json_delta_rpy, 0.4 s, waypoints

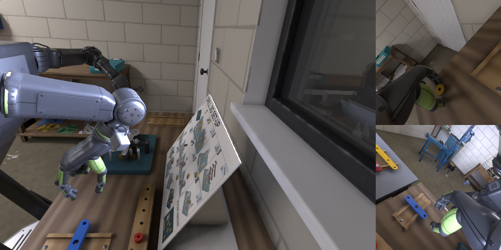R 440 -341 125, -1 0 -100, -97 -26 1, 37, tips 15 21 125, 24 73 125, 7 73 125, -10 40 66, -21 39 59. L 410 406 17, 0 0 -100, -26 -96 0, 40, tips 15 -19 124, 23 -75 125, 6 -75 125, -10 -41 65, -22 -39 60. Base. Camera 638 -717 478, 7 90 -43, 100 -5 6

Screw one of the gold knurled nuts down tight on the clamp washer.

{"right": {"position": {"x": 0.1, "y": 0.0, "z": -0.1}, "grip": 0.39, "thumb": {"thumb_x": 0.1, "thumb_y": 0.1, "thumb_z": 0.0}, "index": {"index_x": 0.0, "index_y": 0.1, "index_z": 0.0}, "middle": {"middle_x": 0.0, "middle_y": 0.1, "middle_z": 0.0}, "ring": {"ring_x": -0.1, "ring_y": -0.1, "ring_z": 0.0}, "little": {"little_x": 0.2, "little_y": 0.0, "little_z": 0.0}}, "left": {"position": {"x": 1.0, "y": 0.4, "z": -0.2}, "grip": 0.27, "thumb": {"thumb_x": 0.1, "thumb_y": -7.5, "thumb_z": 0.0}, "index": {"index_x": 0.0, "index_y": 7.0, "index_z": 0.0}, "middle": {"middle_x": 0.0, "middle_y": 8.8, "middle_z": 0.0}, "ring": {"ring_x": 0.1, "ring_y": 0.1, "ring_z": -0.2}, "little": {"little_x": 0.4, "little_y": 0.0, "little_z": -0.6}}, "base": {"forward": 0.1, "left": 0.2, "turn_left": 0.0}}
